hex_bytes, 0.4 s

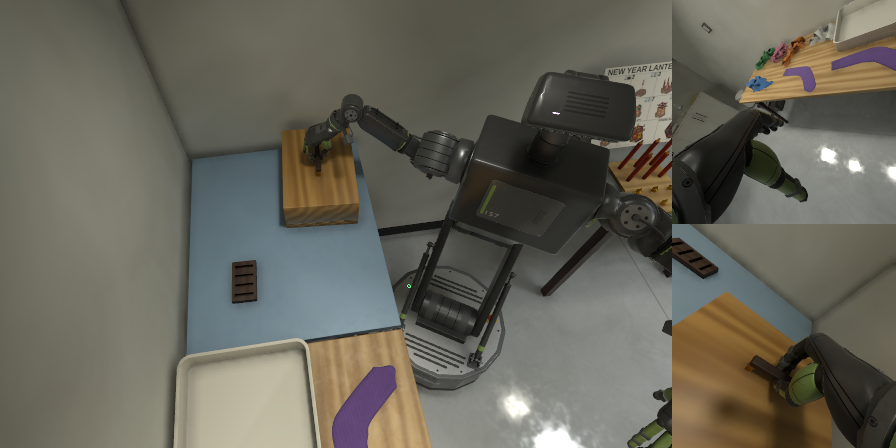R -62 1079 966, -3 100 1, -100 -3 -7, 9, tips 15 33 123, 22 57 125, 6 58 125, -10 43 56, -22 42 51. L 594 893 135, 1 100 0, 65 -1 76, 96, tips 15 12 123, 21 -106 124, 4 -106 125, -13 -107 122, -28 -104 102. Base. Camera 1236, 0 84 54, 100 0 0

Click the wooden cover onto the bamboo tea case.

8047FD874800800800FFF8008008008008008007FC7F87F3800800800800800800800800800800800800000800800800800800800800800800800800800800800800800800800
